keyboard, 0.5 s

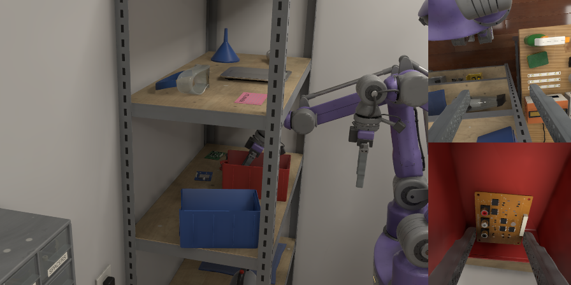R 114 729 1743, -46 88 11, -20 2 -98, 63. L 403 537 1273, 0 100 0, -26 0 -96, 80. Camera 796, 1 33 94, 100 -2 0

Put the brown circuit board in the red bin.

R> a6 f42 s1 k2 q1 l7 x9
